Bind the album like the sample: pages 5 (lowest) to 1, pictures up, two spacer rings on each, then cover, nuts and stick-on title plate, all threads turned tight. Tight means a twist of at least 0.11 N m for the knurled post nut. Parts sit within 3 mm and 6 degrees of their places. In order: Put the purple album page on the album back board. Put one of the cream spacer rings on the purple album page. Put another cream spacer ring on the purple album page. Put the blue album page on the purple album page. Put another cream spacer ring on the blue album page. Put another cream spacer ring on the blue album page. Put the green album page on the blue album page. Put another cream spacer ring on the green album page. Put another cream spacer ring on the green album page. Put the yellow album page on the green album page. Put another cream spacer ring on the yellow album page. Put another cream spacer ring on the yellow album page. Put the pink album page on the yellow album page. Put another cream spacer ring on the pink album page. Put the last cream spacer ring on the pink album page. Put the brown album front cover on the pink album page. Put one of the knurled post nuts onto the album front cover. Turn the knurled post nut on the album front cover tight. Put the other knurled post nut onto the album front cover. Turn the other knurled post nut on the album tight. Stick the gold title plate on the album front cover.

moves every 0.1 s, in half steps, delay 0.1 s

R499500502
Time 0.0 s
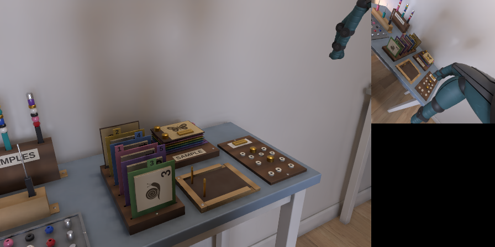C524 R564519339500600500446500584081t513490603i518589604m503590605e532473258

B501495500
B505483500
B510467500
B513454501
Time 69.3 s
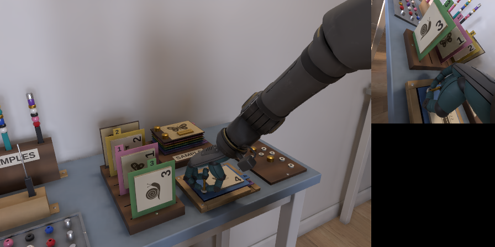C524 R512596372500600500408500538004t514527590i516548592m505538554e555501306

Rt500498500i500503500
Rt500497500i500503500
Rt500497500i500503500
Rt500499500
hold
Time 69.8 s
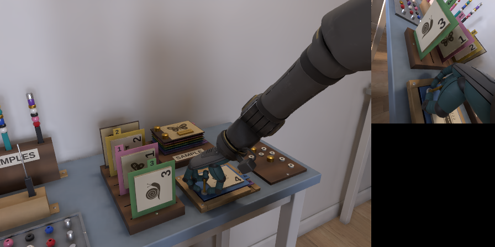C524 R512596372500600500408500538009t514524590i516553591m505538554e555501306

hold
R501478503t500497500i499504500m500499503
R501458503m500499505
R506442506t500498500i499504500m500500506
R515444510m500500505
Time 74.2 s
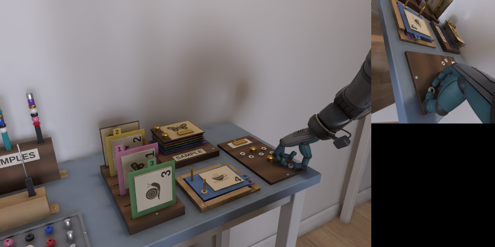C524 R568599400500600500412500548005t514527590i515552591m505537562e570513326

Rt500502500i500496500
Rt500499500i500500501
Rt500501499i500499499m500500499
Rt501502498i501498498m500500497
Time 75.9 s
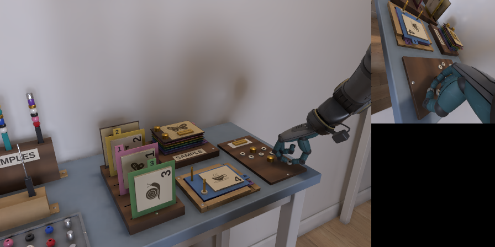C524 R565594399500600500412500548003t515527590i515549592m505538554e567510323

R373468470500492500500
R361472467499490502500
R355476465497490501500
R355480465499490502500
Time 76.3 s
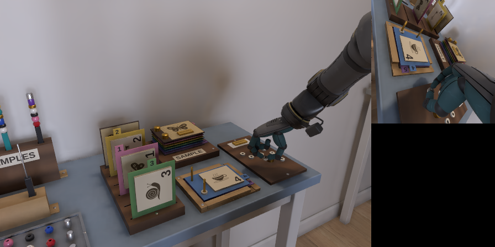C524 R544589394500600500410500544003t515527590i515549592m505538554e561505316

R354484467500492500500
R358486467500492500500
R365490467
R386492472500494500500
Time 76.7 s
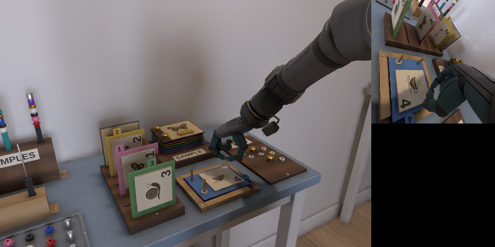C524 R520586388500600500408500539003t515527590i515549592m505538554e555503312

R411496478
R441496487
R470498494
hold
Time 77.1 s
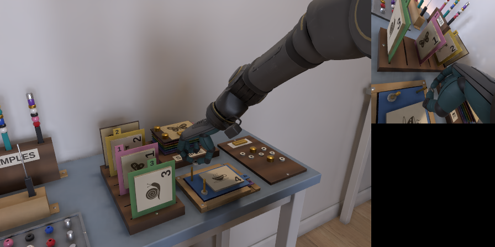C524 R506586384500600500407500538003t515527590i515549592m505538554e553503311

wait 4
R502500501
hold
hold
R501504498
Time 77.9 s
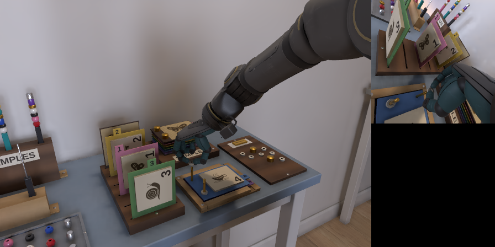C524 R505586384500600500407500538003t515527590i515549592m505538554e553503311

R502508497
R501512496
R502514497
R501514498
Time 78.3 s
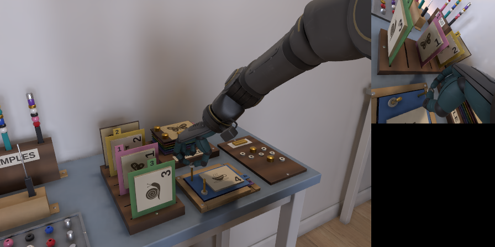C524 R506587384500600500407500538003t515527590i515549592m505538554e553503311

R500516500
R500522500
R500530500
R500536500
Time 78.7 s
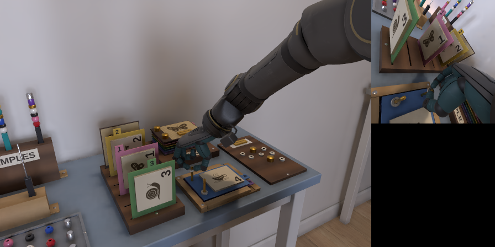C524 R506591383500600500407500537003t514527590i515549592m505538554e553504313

R502536501t501503499
R502528501t500501500i500499500
Rt500499500i500501500
Rt500498500i500502500
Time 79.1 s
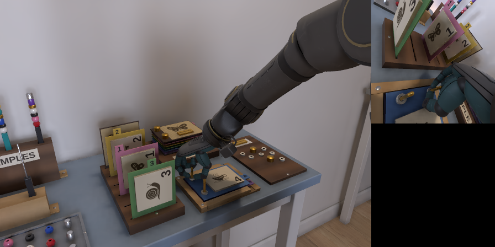C524 R506596384500600500407500538004t515527591i515549592m505538554e553505315

Rt500497500i500503500
Rt500497500i500503500
Rt500497500i500503500
Rt500499500
hold
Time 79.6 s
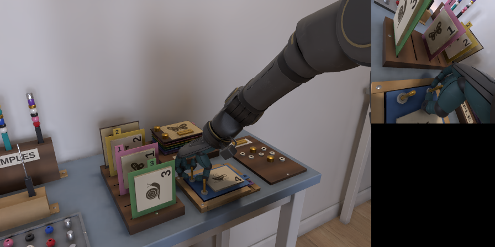C524 R506596384500600500407500538009t515524590i515553592m505538554e553505315

hold
R499486502t500498500i499504500m500499503
R499470502m500499504
R500450500m500497506
R500440500m500500507
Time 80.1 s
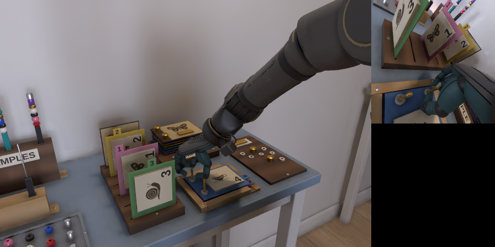C524 R506592384500600500407500538012t515522590i514557592m505536558e553504314

R502442501m500500504
R500454500
R500472500
hold
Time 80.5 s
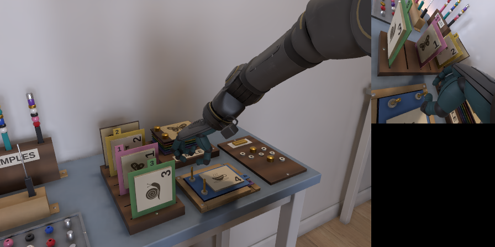C524 R506584383500600500407500538012t515522590i514557592m505536562e553502310

hold
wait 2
Rt500499501i500501502m500500501
Rt500494507i499508508m499501510
Rt500483513i501520513m498512529
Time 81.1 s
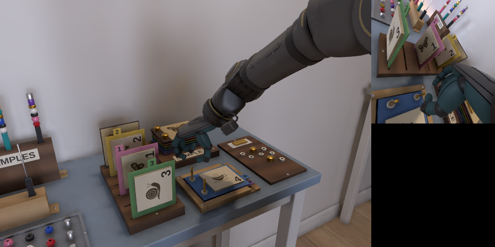C524 R506583383500600500407500538015t515520592i514560595m505536565e553502310

Rt501474512i502525510m498531539
Rt499474506i503521504m499549531
Rt498483500i503510500m500537514
Ri502505499m500523502
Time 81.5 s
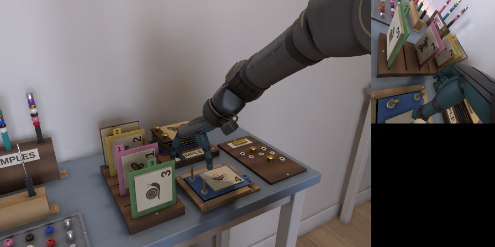C524 R506583383500600500407500538078t514492604i516587605m503578606e553502310

Rm500511499
Rm500507500
hold
hold
hold
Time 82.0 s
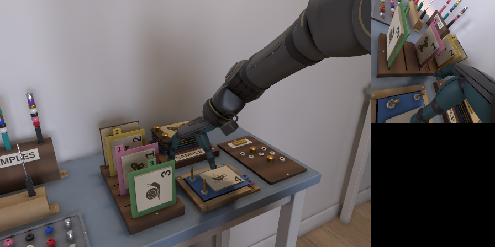C524 R506583383500600500407500538081t513489603i517589604m503590605e553502310

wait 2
R506480494500502500500t500508501i500494501m500497500
R512460486500506500500t500514501i500488501m500491500
R515434471500518500500t500516501i500486501m500488500
R511418455502530501500t500513500i500488500m500488500
R495414432502546501500t500513500i500489500m500488500
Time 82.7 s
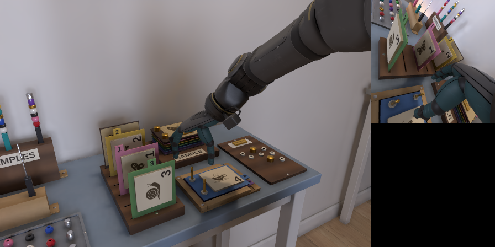C524 R507577381500600500409500542061t513504604i517576606m503580605e554500301

R476416414501558503500t500514500i500489500m500488500
R451434404501564503500t500514500i500488500m500488500
R433450406501566503500i500488500m500488500
R423470421503562502500t500503500i500494500m500489500
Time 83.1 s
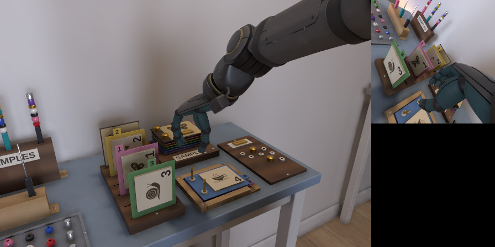C524 R503564367499600501427498569031t513519604i517561606m503565605e556499279

R422484440502556504500t500502500i501496500m500495500
R431494463501542503500t500499500i500497500m500499500
R443498481499526502500t500505499i500495499m500499499
R462498491499514502500t500501500i500499500m500499500
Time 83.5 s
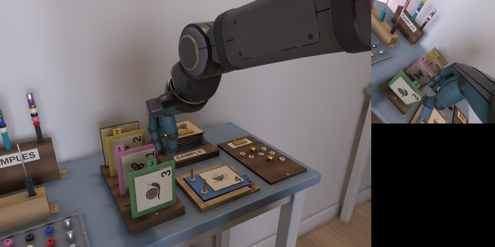C524 R491561357499600503451497587023t513521604i518555606m503558605e552500272

Rt500504499i500498499m500497499
Rt500499500i500502500m500498500
Rm500499500
hold
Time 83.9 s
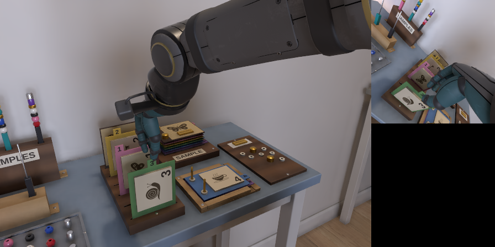C524 R487561356499600503454497589018t513524604i518554605m504556605e551500273

hold
R499516504
R499530504500498500500
R499546504
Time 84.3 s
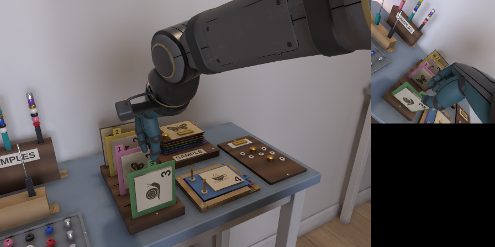C524 R487562356498600503454496589020t513523604i518555605m504556605e551500274

R501550503
R501548503
R502542501
R502528501
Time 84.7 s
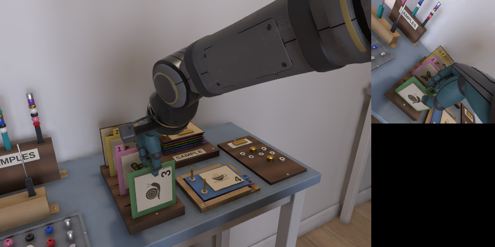C524 R487570356498600503454497588020t513523604i518555605m504556605e550499276

hold
hold
Rt500502500i500498500m500498500
Rt500504500i500496500m500495500
Ri500496500
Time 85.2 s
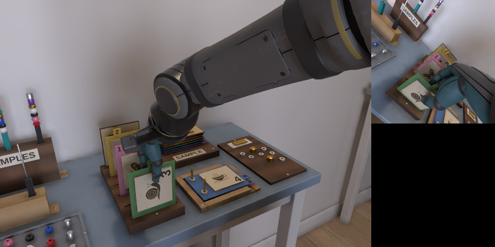C524 R487572356498600503453496588018t513524604i517554605m504555605e550499277

Rt500503500i500496500m500495500
Rt500503500i500495500m500495500
Ri500495500m500495500
Rt500503500i500495500m500495500
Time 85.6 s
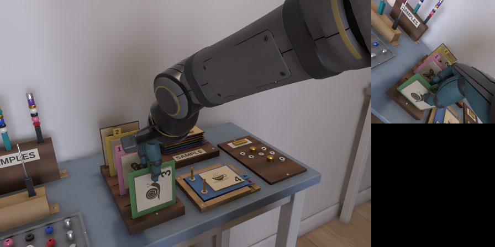C524 R487572356498600503453496588008t513528604i518549605m504548605e550499277

Rt500503500i500495500m500495500
Rt500499500i500495500m500500499
Rt500503499i500498499m500499499
Rt500508497i500496497m500498498
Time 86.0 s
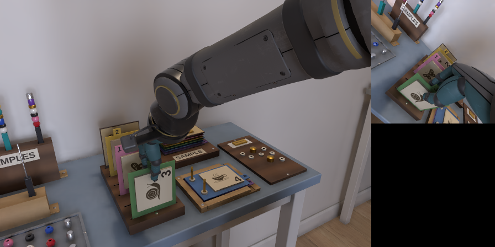C524 R487572356498600503453496588005t513528604i518545606m503546605e550499277

Rt501511497i499495497m500497499
hold
Ri499494498m500496499
Ri500493497
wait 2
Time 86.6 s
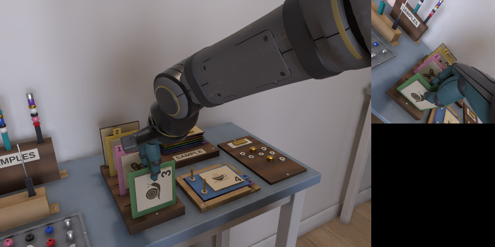C524 R487572356498600503453496588003t513530604i518545605m503545605e550499277

R499480502
R501462503
R510448509497502501500
R524450518493506503500
R538464530481518507500
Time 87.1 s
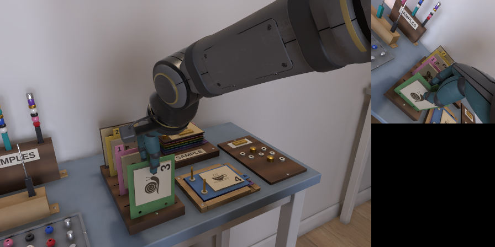C524 R488567357498600503454497589003t513530604i518545605m503545605e551499275

R544480539469530510500
R550494544457540514500
R554504546451546515500
R557508548448548516500
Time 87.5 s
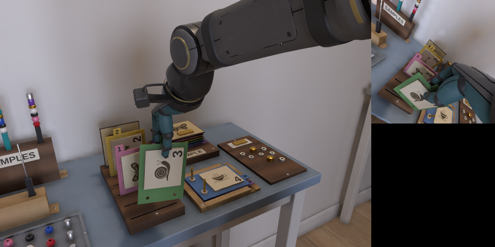C524 R495563362491599486469511594003t513530604i518545605m503545605e552498282

R560512550449550514500
R564516552449548514500
R566520552448548516500
R566522552448548516500
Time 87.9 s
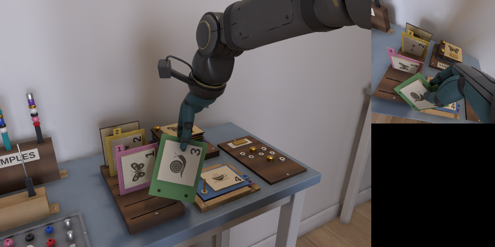C524 R504565370476589462494537593003t513530604i518545605m503545605e554499296

R567524550448550516500
R566526549449548514500
R567528547450548517500
R564528545450548517500e537534581
